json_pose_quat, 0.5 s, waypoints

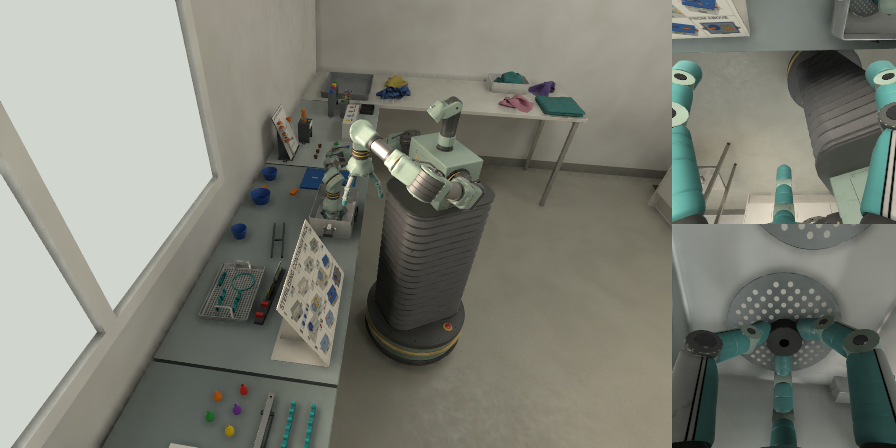R 453 -144 24, 0 0 -100, -64 77 0, 25, tips 0 -21 146, 20 9 146, -16 8 146. L 442 92 344, 0 0 -100, 0 -100 0, 142, tips 0 82 147, 71 -41 147, -71 -41 147. Base. Camera 951 1169 1143, -28 -73 -63, -94 35 2
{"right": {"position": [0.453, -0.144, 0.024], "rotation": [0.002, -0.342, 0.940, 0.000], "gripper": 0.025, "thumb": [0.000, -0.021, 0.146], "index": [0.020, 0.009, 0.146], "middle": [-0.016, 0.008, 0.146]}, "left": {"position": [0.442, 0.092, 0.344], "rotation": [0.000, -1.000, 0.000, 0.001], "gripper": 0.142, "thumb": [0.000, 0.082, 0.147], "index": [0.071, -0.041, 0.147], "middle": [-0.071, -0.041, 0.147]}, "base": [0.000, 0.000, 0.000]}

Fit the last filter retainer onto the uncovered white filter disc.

{"right": {"position": [0.452, -0.146, 0.022], "rotation": [0.001, 0.194, 0.981, -0.001], "gripper": 0.011, "thumb": [0.001, -0.007, 0.141], "index": [0.003, 0.002, 0.137], "middle": [-0.004, -0.001, 0.139]}, "left": {"position": [0.442, 0.091, 0.344]}, "base": [0.000, 0.000, 0.001]}
